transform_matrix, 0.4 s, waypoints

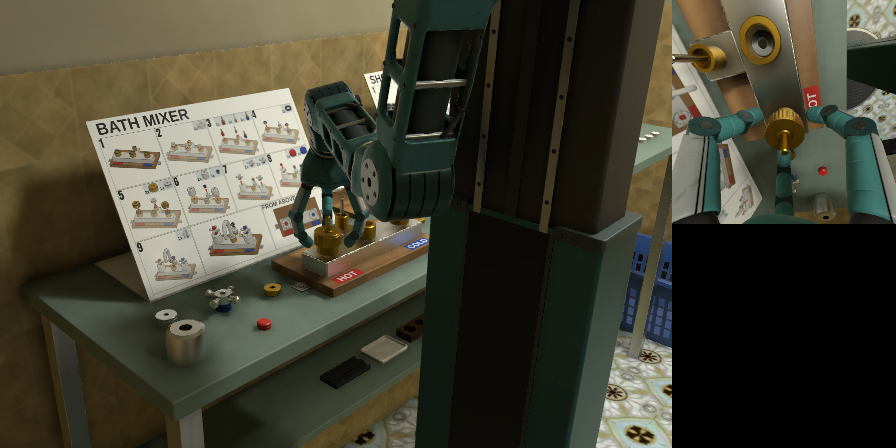R -125 -360 80, -1 -1 -100, 69 72 -1, 59, tips 0 -37 152, 33 19 153, -33 19 153. Base. Camera 620 369 526, -67 -64 -38, -69 72 1
matrix: -0.722 0.692 -0.010 -0.125 0.692 0.722 -0.007 -0.360 0.002 -0.012 -1.000 0.080; gripper: 0.059; thumb: 0.000 -0.037 0.152; index: 0.033 0.019 0.153; middle: -0.033 0.019 0.153
base: 0.000 0.000 0.000

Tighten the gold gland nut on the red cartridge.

matrix: -0.722 0.692 -0.009 -0.123 0.692 0.722 -0.007 -0.360 0.002 -0.011 -1.000 0.080
